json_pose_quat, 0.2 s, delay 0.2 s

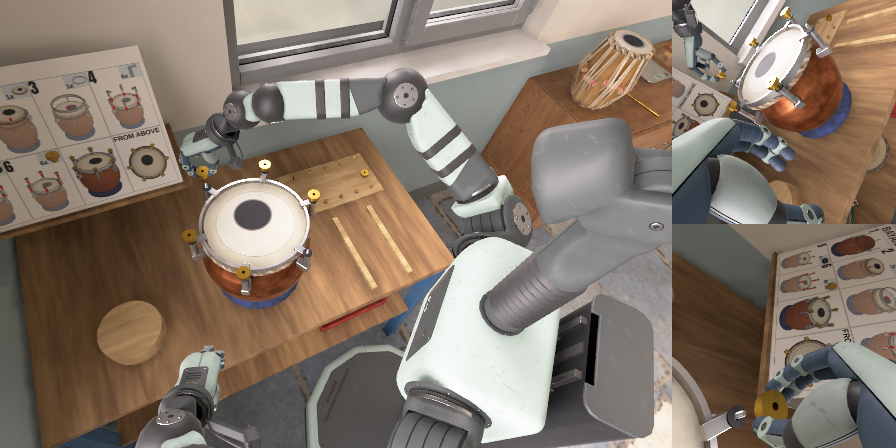R 667 -108 319, 0 0 -100, 92 38 0, 19, tips 13 22 104, 21 53 105, 5 55 105, -8 36 47. L 397 242 322, -3 -1 -100, -51 86 0, 43, tips 13 -12 105, 20 -67 105, 5 -67 105, -8 -34 55. Base. Camera 246 316 1012, 13 -54 -83, -90 -42 13
{"right": {"position": [0.667, -0.108, 0.319], "rotation": [0.001, 0.555, 0.832, 0.000], "gripper": 0.019, "thumb": [0.013, 0.022, 0.104], "index": [0.021, 0.053, 0.105], "middle": [0.005, 0.055, 0.105], "ring": [-0.008, 0.036, 0.047]}, "left": {"position": [0.397, 0.242, 0.322], "rotation": [0.015, 0.262, -0.965, 0.003], "gripper": 0.043, "thumb": [0.013, -0.012, 0.105], "index": [0.020, -0.067, 0.105], "middle": [0.005, -0.067, 0.105], "ring": [-0.008, -0.034, 0.055]}, "base": [0.000, 0.000, 0.000]}

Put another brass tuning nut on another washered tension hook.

{"right": {"position": [0.668, -0.110, 0.318], "gripper": 0.005, "thumb": [0.015, 0.039, 0.099], "index": [0.019, 0.044, 0.102], "middle": [0.005, 0.048, 0.102]}, "left": {"index": [0.020, -0.068, 0.105], "middle": [0.005, -0.068, 0.105], "ring": [-0.008, -0.033, 0.055]}}
